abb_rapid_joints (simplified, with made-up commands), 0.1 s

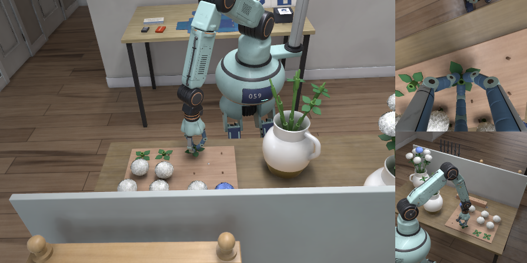R joints 44 46 111 16 19 -92, 304 -328 42, 0 -1 -100, 83 55 0, 9, tips 0 -11 146, 11 6 145, -13 7 146. Torso joints 285. Base. Camera 1308 -394 930, -78 6 -63, 13 99 -6
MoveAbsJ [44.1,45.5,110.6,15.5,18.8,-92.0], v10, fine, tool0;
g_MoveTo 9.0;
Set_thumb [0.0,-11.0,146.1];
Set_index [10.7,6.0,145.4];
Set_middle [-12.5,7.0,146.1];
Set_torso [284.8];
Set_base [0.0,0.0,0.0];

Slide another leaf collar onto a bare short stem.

MoveAbsJ [44.2,43.7,111.0,14.5,20.2,-91.1], v100, fine, tool0;
g_MoveTo 0.0;
Set_thumb [0.0,5.3,137.5];
Set_index [-6.9,-3.4,133.7];
Set_middle [7.1,-4.4,133.6];
Set_base [0.0,-0.1,0.0];
